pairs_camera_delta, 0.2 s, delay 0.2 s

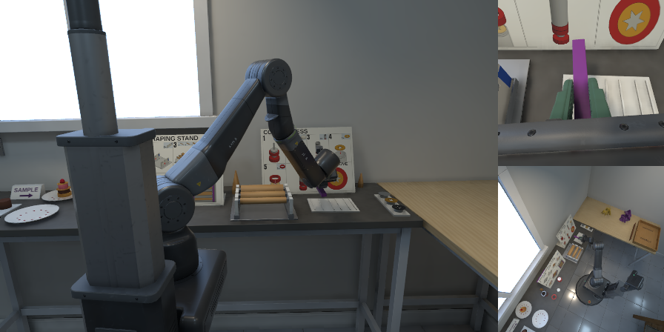R 276 72 1267, 9 37 93, 99 -15 -3, 18. Base. Camera 496, -2 -97 -26

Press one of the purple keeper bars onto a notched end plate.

position x=-91 y=-18 z=-21 rotation rx=-1.4 ry=+1.4 rz=-3.3 grip=-18 | base forward=+0 left=+0 turn_left=+0.0
